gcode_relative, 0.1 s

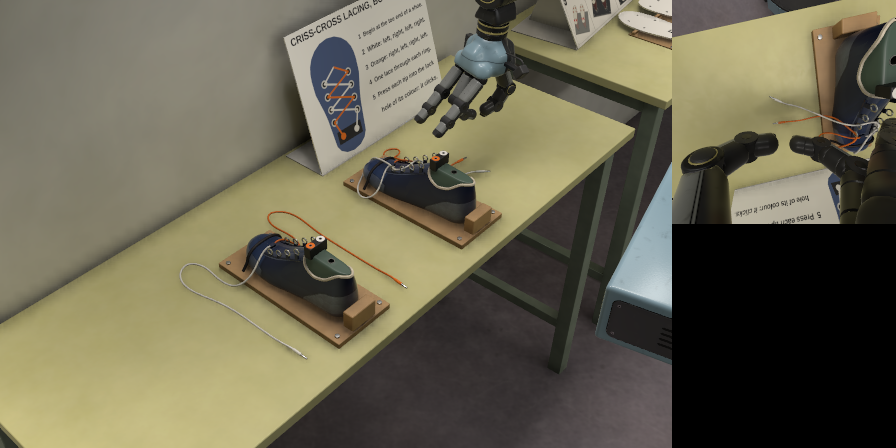R 605 -460 133, 4 7 -100, 45 89 8, 13, tips 0 -19 158, 30 123 158, 0 17 160, -30 122 159. Base. Camera 60 969 1087, 41 -66 -63, -86 -52 -2

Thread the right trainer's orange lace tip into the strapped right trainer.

G91 G1 X2.0 Y0.0 Z0.4 A-0.1 B0.1 C9.9 S12.5
